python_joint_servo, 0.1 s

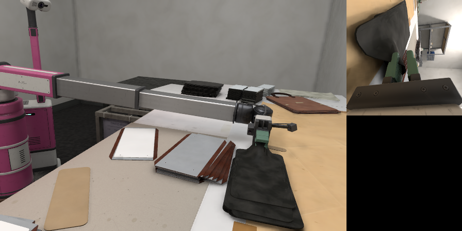R joints -49 87 374 375 -78 -91 3, 917 852 58, 72 -66 -21, 15 -14 98, 14. Camera 1484 242 377, -86 43 -29, 44 90 4
arm.servo_j([-0.855, 1.524, 0.374, 0.375, -1.362, -1.585, 0.047])
arm.gripper.move(0.014)

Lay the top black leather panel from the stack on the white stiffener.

arm.servo_j([-0.854, 1.524, 0.374, 0.375, -1.363, -1.585, 0.047])
arm.gripper.move(0.000)
